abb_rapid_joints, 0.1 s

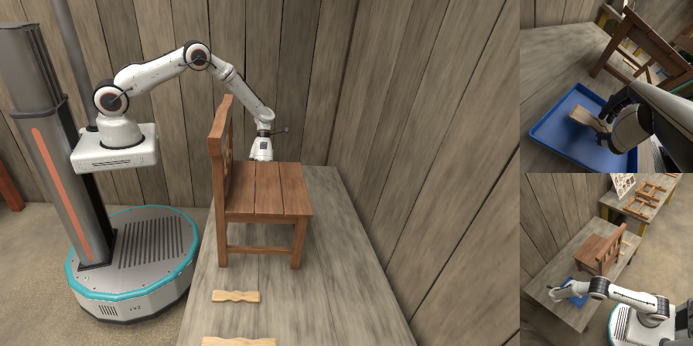R joints -4 60 78 -59 75 117, 663 -86 63, 1 0 -100, -34 -94 0, 28, tips 21 38 177, 34 86 179, 9 88 178, -15 61 79, -31 60 72. Torso joints 426. Base. Camera 283 -1116 780, 27 80 -53, 95 -30 4
MoveAbsJ [-4.3,60.4,78.2,-59.1,75.3,117.3], vmax, fine, tool0;
g_MoveTo 28.0;
Set_thumb [20.6,37.8,176.9];
Set_index [34.2,86.0,178.6];
Set_middle [9.0,88.1,178.1];
Set_ring [-14.7,61.2,79.3];
Set_little [-31.3,59.6,71.9];
Set_torso [426.0];
Set_base [0.0,0.0,0.0];

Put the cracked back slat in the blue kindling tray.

MoveAbsJ [-4.4,62.9,77.1,-59.0,74.0,118.7], vmax, fine, tool0;
g_MoveTo 13.4;
Set_thumb [22.7,55.2,173.1];
Set_index [32.4,77.0,175.4];
Set_middle [9.0,80.8,175.7];
Set_ring [-15.0,61.7,78.9];
Set_little [-30.7,59.5,72.0];
Set_base [0.1,0.1,0.0];
